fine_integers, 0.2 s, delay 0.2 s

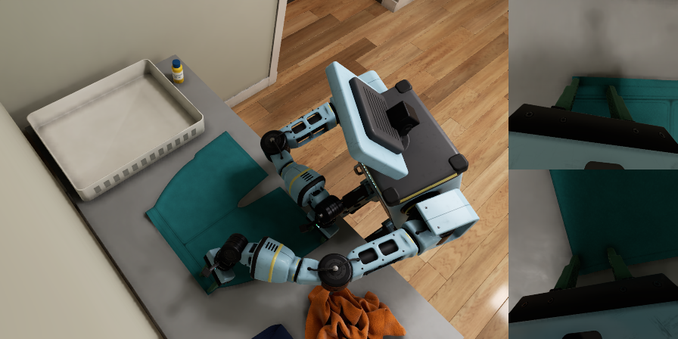R 309 72 22, 0 1 -100, 36 -93 -1, 50. L 742 114 23, 49 10 -87, 19 -98 0, 50. Base. Camera 797 508 1367, -23 -49 -84, -94 33 6
30903,7178,2159,-30821,-5686,-44,5001,74177,11356,2287,-29740,-2881,-7954,5001,0,0,0

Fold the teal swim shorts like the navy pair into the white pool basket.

30933,7083,1011,-30823,-5678,-51,5001,74217,11339,1136,-29740,-2885,-7947,5001,-5,-19,-1
